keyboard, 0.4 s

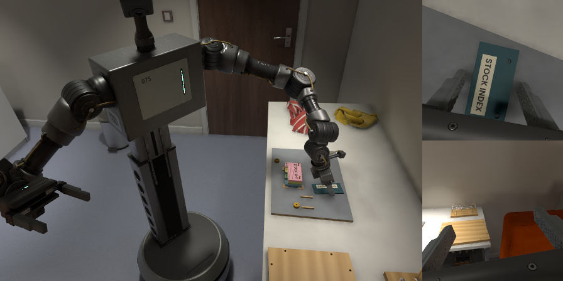R -349 474 413, 93 7 -36, -33 -27 -91, 110. L 425 898 849, 37 93 -2, -4 0 -100, 73. Base. Camera 1778, -4 60 80, 100 7 0

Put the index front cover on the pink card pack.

L> f2 x27
